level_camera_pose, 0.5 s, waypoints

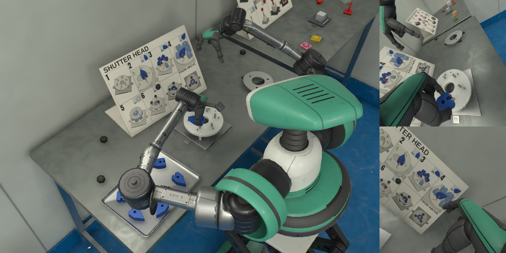R 83 931 1201, 0 100 0, -75 1 66, 96, tips 15 -12 123, 23 106 124, 6 106 125, -10 40 66, -21 39 60. L 39 1021 934, 0 100 -1, -28 -1 -96, 18, tips 15 -24 124, 15 -69 125, 6 -45 63, -10 -43 56, -22 -42 51. Base. Camera 1152, 0 75 66, 100 0 0
R521733550500600500425501566096t500500500i500500500m500500500r500500500l500500500 L510755484500600499472499404018t500500500i500500500m500500500r500500500l500500500 B500500500

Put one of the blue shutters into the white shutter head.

R521733550500600499425501566096 L524758502499600500483500401003t501488497i502512497
